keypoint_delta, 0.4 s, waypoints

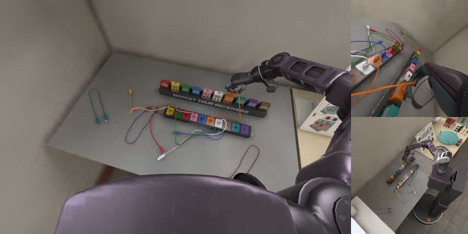R 257 519 390, -6 100 -3, -96 -5 27, 0, tips 14 32 90, 15 48 91, 6 37 63, -8 34 56, -18 33 50. Base. Head 0 63. Camera 1432, 0 89 45, 100 0 0

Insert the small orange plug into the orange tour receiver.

R501504500515500495485499503t500486502i498513500m500500500r500500500l501500499 B500500500 E501500
